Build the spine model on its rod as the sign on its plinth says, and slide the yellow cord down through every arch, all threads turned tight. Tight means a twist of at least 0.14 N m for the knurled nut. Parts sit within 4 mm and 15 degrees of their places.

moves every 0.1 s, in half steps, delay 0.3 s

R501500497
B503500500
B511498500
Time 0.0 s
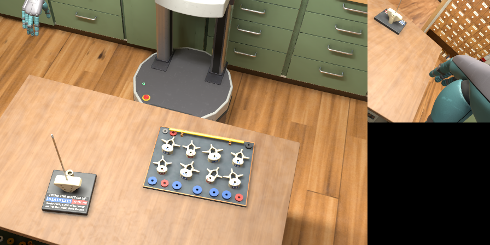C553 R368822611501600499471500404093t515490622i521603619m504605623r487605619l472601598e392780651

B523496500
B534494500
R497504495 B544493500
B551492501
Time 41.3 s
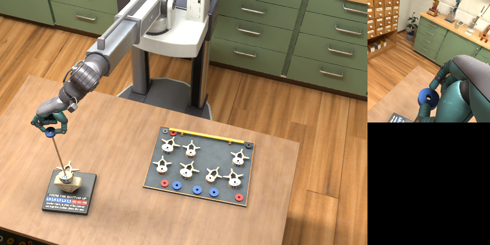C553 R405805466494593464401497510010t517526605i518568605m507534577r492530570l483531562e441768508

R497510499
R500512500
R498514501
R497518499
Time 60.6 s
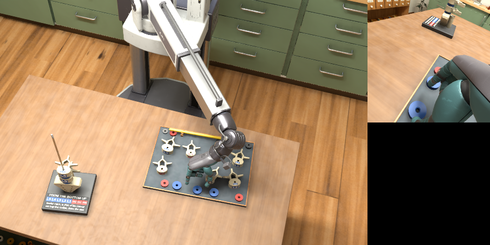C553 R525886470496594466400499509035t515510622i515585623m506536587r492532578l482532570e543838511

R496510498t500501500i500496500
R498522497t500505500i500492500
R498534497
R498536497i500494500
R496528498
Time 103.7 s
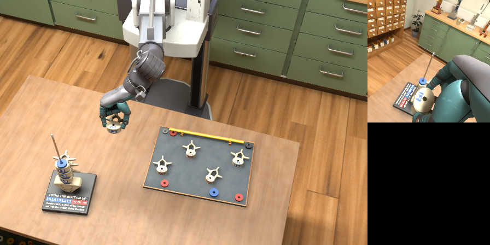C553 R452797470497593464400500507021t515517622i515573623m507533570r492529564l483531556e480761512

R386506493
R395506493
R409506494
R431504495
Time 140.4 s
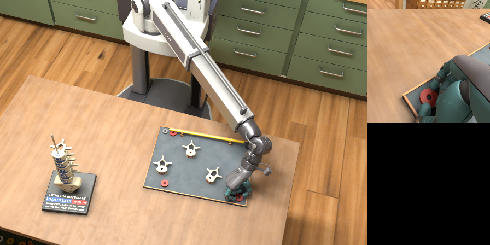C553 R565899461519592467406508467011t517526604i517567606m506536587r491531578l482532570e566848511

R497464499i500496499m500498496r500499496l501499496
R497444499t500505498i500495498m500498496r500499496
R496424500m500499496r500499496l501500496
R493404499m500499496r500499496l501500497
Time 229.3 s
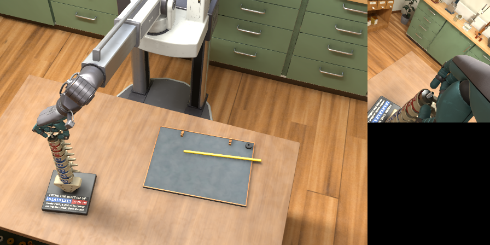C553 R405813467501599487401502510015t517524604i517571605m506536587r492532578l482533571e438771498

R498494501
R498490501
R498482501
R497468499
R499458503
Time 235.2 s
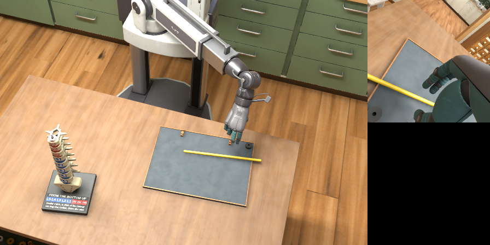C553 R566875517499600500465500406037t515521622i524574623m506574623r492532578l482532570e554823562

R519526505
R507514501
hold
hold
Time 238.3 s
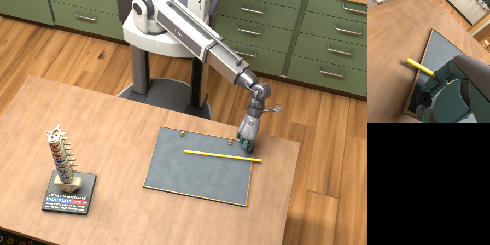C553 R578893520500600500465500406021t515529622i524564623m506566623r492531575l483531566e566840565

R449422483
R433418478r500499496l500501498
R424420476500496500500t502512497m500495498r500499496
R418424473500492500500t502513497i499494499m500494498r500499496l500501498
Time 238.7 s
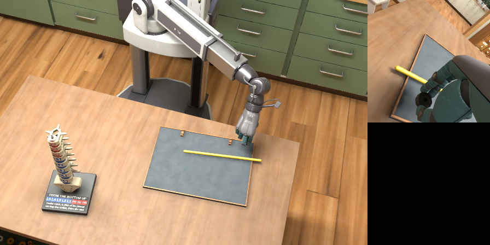C553 R575883519500600500465500406021t515528622i524563623m506565623r492529570l484530561e563831564

R413430471500490500500t502514496i499493499r500500496l500501498
R410434471500490500500
R410438471500488500500
R407442470498486501500m499494498r499500497
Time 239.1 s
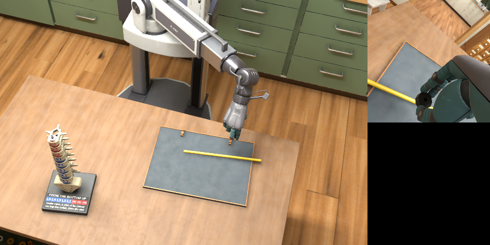C553 R560867514500600500468500405021t515528622i524563623m506565623r492528567l483530559e549817561

R406444468498484501500
R404444469501484502500
R403446467501482502500
R403450467500482500500
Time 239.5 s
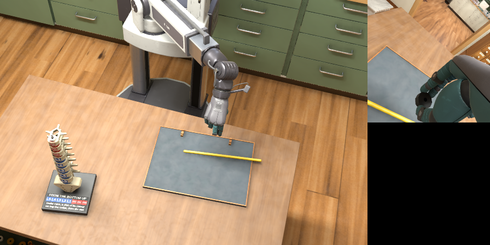C553 R541853509501600500476500403020t515529622i524563623m506565623r492529565l483531557e531807558

R402450468500482500500
R402450468500482500500
R402452468498480501500
R401454467498480501500
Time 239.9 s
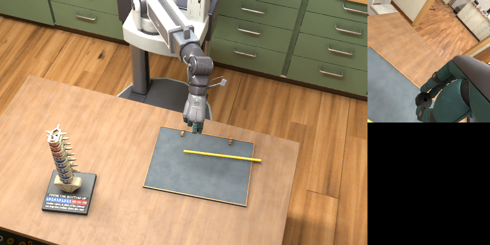C553 R521842502500600501489501401020t515529622i524563623m506564623r492528564l483531557e512798553

R399454468500480500500
R399454468500480500500
R399456468501480502500
R401456467501482502500
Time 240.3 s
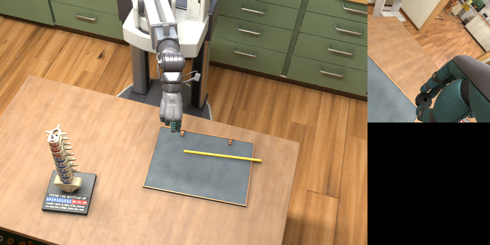C553 R501832496500600500504500400020t515529622i524563623m506564623r492528564l483531557e492789547

R399456468500482500500
R399456468500482500500
R399458468500482500500
R399460468500484500500
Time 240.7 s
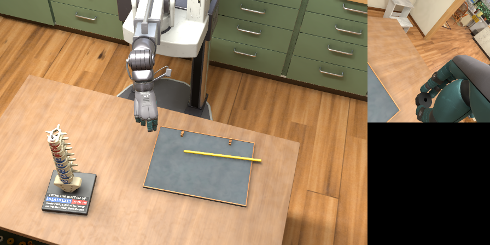C553 R480822490500600500518500402020t515529622i524563623m506564623r492528564l483531557e472781540

R397460469500484500500
R397462469500486500500
R396462467500486500500
R398464466501488502500
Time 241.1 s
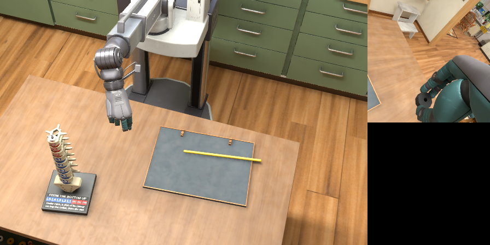C553 R459813483500600500531500405020t515529622i524563623m506564623r492528564l483531557e451772531

R395466465501490502500
R395472465500492500500
R395476465
R402482468500498500500
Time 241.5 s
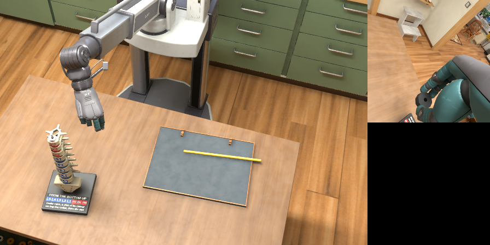C553 R438805477500600500540500409020t515529622i524563623m506564623r492528564l483531557e430765523

R414488473
R434496480
R453502485
R472504491
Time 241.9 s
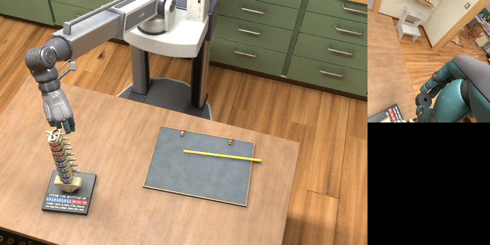C553 R417800470500600500544500410020t515529622i524563623m506564623r492528564l483531557e410759514

R488502495
hold
hold
hold
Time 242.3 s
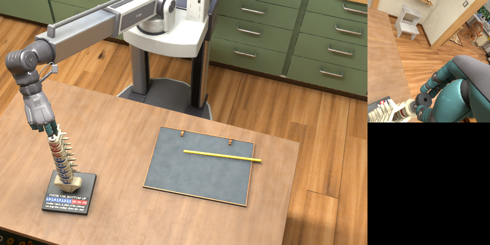C553 R406800467500600500544500410020t515529622i524563623m506564623r492528564l483531557e400759511

hold
hold
R500500500
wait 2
R499504498
R499508498501500497500
R499510498
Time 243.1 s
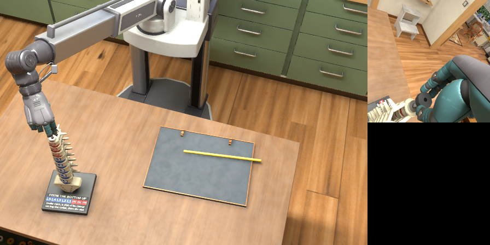C553 R406800467500600500544500410020t515529622i524563623m506564623r492528564l483531557e400759511

R499510498
R500510500
R500510500
R500508500
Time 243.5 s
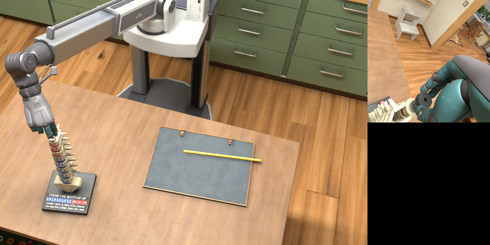C553 R406801467501600501544500410020t515529622i524563623m506564623r492528564l483531557e400760510

R500510500
R499500498
hold
hold
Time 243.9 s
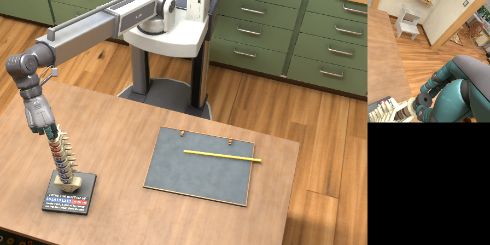C553 R406803467501600500544500410020t515529622i524563623m506564623r492528564l483531557e400762510

hold
hold
hold
R497490502t502512497m501496499
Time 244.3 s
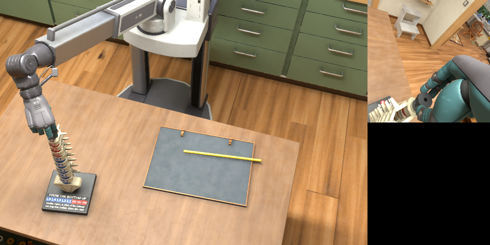C553 R406803467501600501544500410020t515529622i524563623m506564623r492528564l483531557e400762510

R492482502t501510497i499495499m501497499r500501499
R479478507
R468482513
R468488513t502511497
R475496509
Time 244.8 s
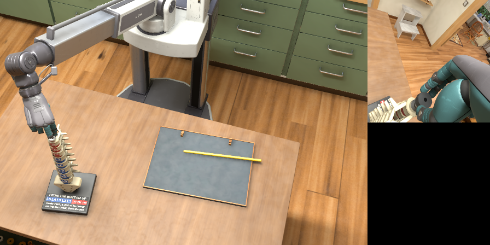C553 R405801467501600501544500410020t515528622i524563623m506565623r492528564l483531557e400760511

hold
R496500500
hold
hold
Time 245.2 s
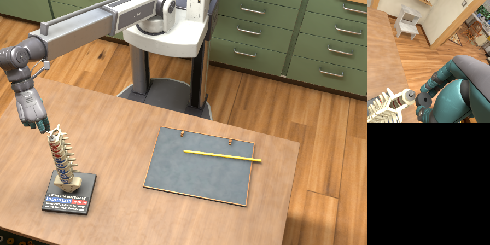C553 R400798469501600500544500410021t514528622i524563623m507565623r492529564l483531557e395758513

R500500500
R505502497502500499500
R509504495
R510504494502500499500
R509504495
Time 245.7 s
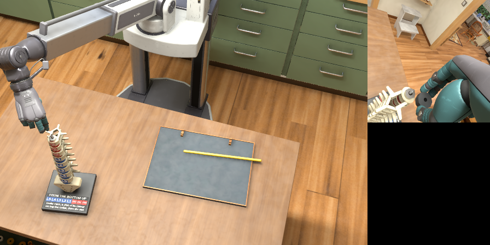C553 R399798469501600501544500410021t514528622i524563623m507565623r492529564l483531557e394757513

R509504495502500499500
R509504495501500497500
R509504495501500497500
R510504497
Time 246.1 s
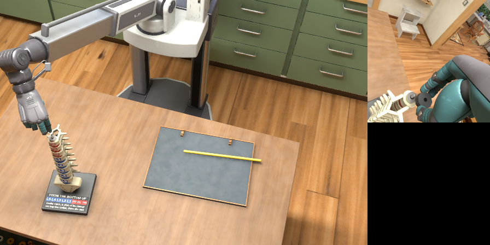C553 R401799468502600502544501410021t514528622i524563623m507565623r492529564l483531557e396758511

R510504497502500499500
R509504495t503511497m499496499l501500501
R506504494502500499500
R503506498
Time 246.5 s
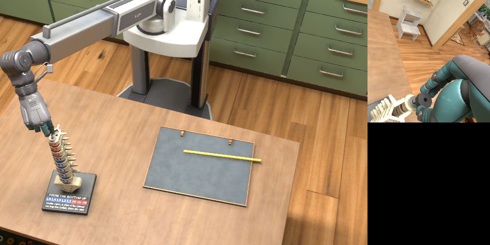C553 R404800468503600502544501410021t514528622i524563623m507565623r492529564l483531557e397759510

R502508499
R500510500
R499510498
R498510501t502512497i499494499
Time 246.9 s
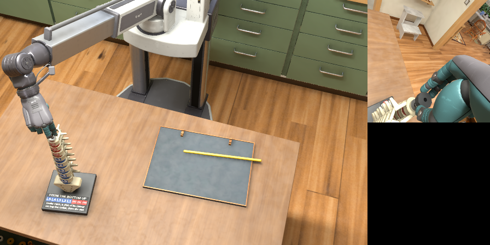C553 R405801467504600504544501410021t515528622i524563623m506564623r492529564l483531557e398760509

R498510501t502512496m500496498
R500500500t502513496m500495498l501500500
Rt502514496i499493499
hold
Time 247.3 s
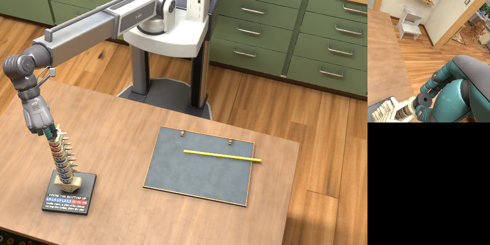C553 R405803467504600503544501410020t515529622i524563623m506564623r492529564l483531557e398761509

hold
hold
hold
hold
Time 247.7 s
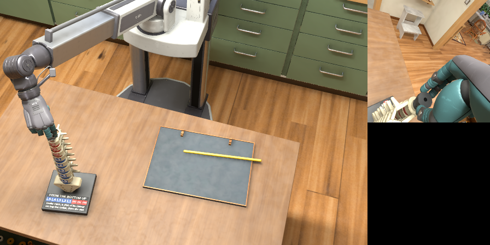C553 R405803467504600503544501410020t515529622i524563623m506564623r492529564l483531556e399762509

R497500499
R497502499
R497506499
R497510499
R498508501
hold
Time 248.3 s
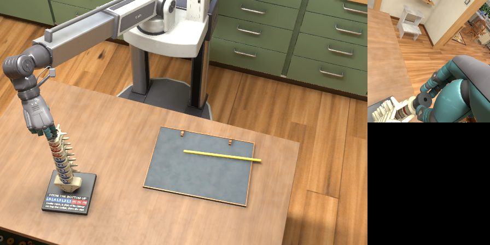C553 R405803467504600503544501410020t515529622i524563623m506564623r492529564l483531556e398762509

hold
hold
hold
hold
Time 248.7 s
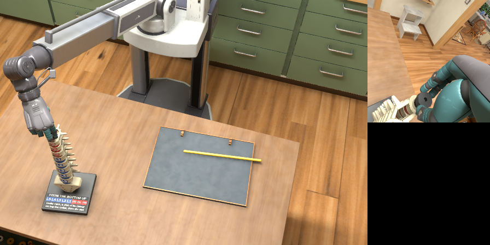C553 R405805467504600503544501410020t515529622i524563623m506564623r492529564l483531556e398763509

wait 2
R498500501500544500500t502515495i498492498m500494498
R498500501500590500500t502516495i498491498m500493498
R499498503498610501500i498490498
R501498502498612501500
R501498502498612501500m500492497
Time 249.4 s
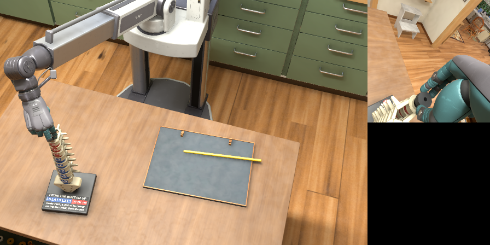C553 R405805467504600503534502406020t515529622i524564623m506564623r492529564l483531556e401763511

R501498502498612501500t504516495
R500498500499614503500
R502498499501614502500
R502496499501612502500
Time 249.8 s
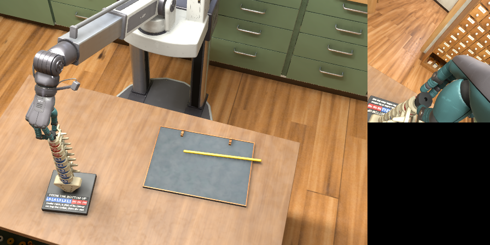C553 R405805467506600499457502410019t514530622i524563623m506565623r492529564l483531556e419764516

R502496499501606502500
R502496499499568503500
R502496499501528502500
hold
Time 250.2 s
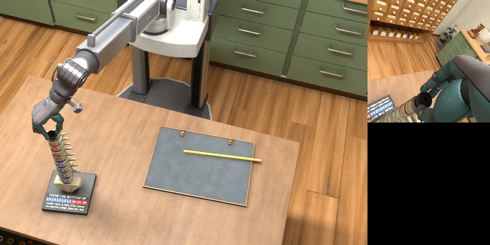C553 R405805467504600496405502469019t514530622i524563623m506564623r492529564l483531556e434764504

hold
R497504499505498502500t503512496i498493498m500494498
R495508498510488501500t501504499i499498499m500498499r500500499
R496508498508452502500t499500500i500501500m500501500r500499500l501500500
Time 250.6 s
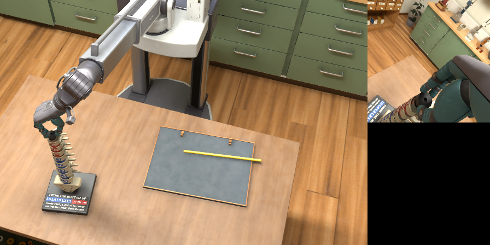C553 R405805467501600495400501500019t514529622i524563623m506565623r492529564l483531556e438763496

R496508498503414501500t499500500r499500500l499500500
R497508499502392499500t500500499i500501500m500502500r500501500l499500500
R497504499500386500500t500500499i500501500m500502500r500501500l500500501
R497500499500386500500t500498499i500503500m500504500l501500500
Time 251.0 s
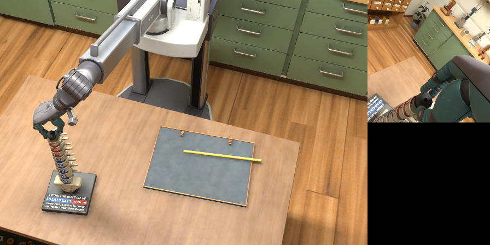C553 R405806467500600500401500485021t514528622i524563623m506564623r492529564l483531556e437764497

R498498501499386498500t500497500i500504500
R500500500499386498500
R499500498499386498500t500499500i500503500r500500502l500500502
R499500498499388498500t500501500r500499506l500500504
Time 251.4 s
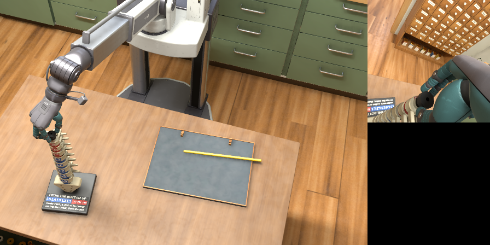C553 R405807466500600501441501420026t514526622i524565623m506567623r492530564l482531557e426765512

R497498499498394497500t501502500r499500505l500500509
R498498501498430497500r499502509l500501510
Ri500499500r499502508l500501509
hold
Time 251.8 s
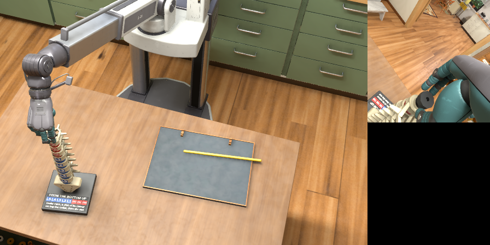C553 R405807466499600501517501401031t514524622i524569623m506569623r492529566l482531558e407765514

Rl500501504
R499500498t500502500i500498500m501498500r500500501l500501503
Rt500505500i500494500m501495500
R499500498500502500500
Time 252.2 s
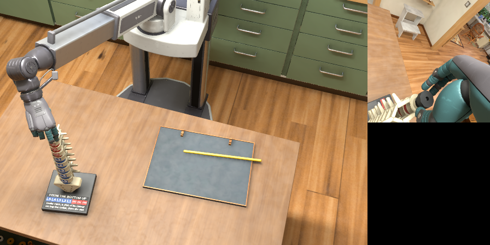C553 R405807467500600500546500411029t515526622i524569623m506570623r491531577l482532568e400765511

R499500498500504500500t500499500i500494499m500495500
R499500498500504500500t500499500i500499500m500495500
R500500500500504500500m500494500
R498500501500512500500t500504499i499499500m500499499
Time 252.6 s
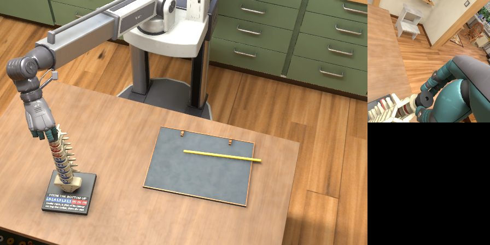C553 R405807467500600500545500411023t515527622i524565623m507565623r491531578l482532570e400765511

R498500501500546500500t501510497i499496499m499497498r500500497l501500499
R498500501500586500500t502515496i499493499m499494497r500499496l501499496
R498498501500606500500l502499496
R497498499498610501500t503515495i499492498m500493497r500499496l502499496
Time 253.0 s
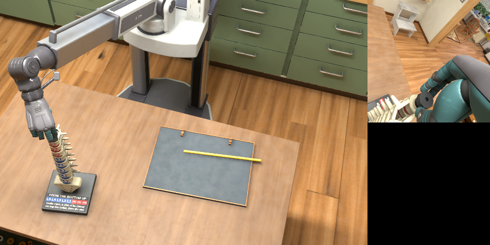C553 R405807466500600500537500407023t515526622i524564623m507564623r491531578l482532570e401765511

R499498498499610503500i498491498r500499496l502499496
R500498500499612503500t503515495i498492498r500499496l501499496
R499498498499612503500r500499496l501499496
R497496499499612503500r500499496l500499496
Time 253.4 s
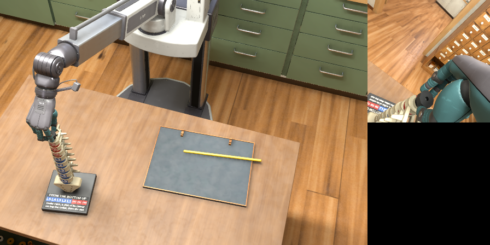C553 R405807467501600500465501406020t514528622i524564623m506563623r492530575l483531565e417765516

R497496499499610503500
R497496499499604503500r500499496l500500498
R499496498501568502500r500499496
hold
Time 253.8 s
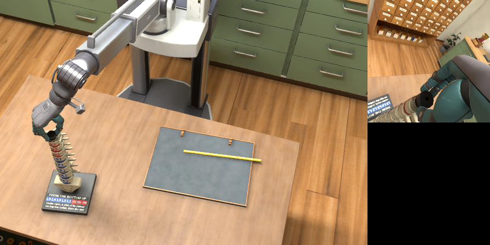C553 R405807467501600500408501460020t514528622i524564623m506563623r492529570l484530560e433765506

R497496499500506500500t505515495r500500496l500501499
hold
hold
R497496499502498499500t504512497i499494499m499495498
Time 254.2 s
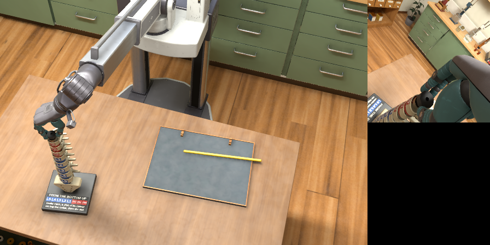C553 R405807467500600500400500499020t513528622i524563623m506563623r492528567l483530558e438765494

R498496501502490499500t501504499i500498499m500498499r500500501
R498498501500452500500t499500500i500500499m500501500
R499498498500412500500t499499500i500501500
R497498499500392500500m500501500
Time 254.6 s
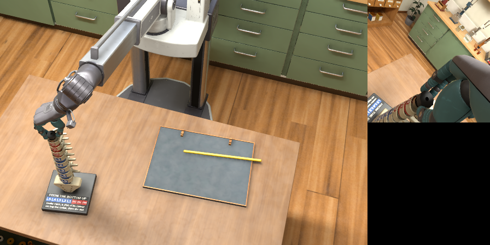C553 R405807467500600500400500498020t514528622i524564623m506563623r492528565l483531557e438765494

R499500498500388500500t499499500i500501501m500501500
R497500499500388500500t500498500i500502500m500502500
R499500498499388498500i500502500
R499500498499386498500t500499500i500501500
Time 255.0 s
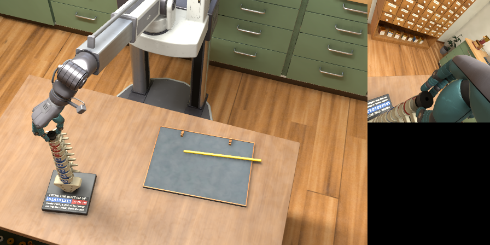C553 R405807467500600501419500441024t514526622i524565623m506565623r492528567l483531557e433765506

R499500498499386498500t501501500i500502500m500503500r500500503l500500502
R498500501501386497500r500500505l499501509
R500500500501394497500r499502508l499500507
R499498498499432498500l500501506
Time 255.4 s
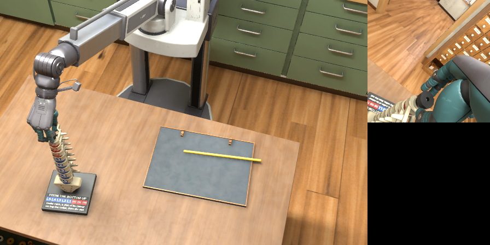C553 R405807466499600501487500401027t514525622i524567623m506567623r492528567l483531557e417765515

R497498499499472498500r499502505
R498500501501494497500l500501505
Rr500501502l500501502
Rt501502500i500495500m500498500r500501502l500501505
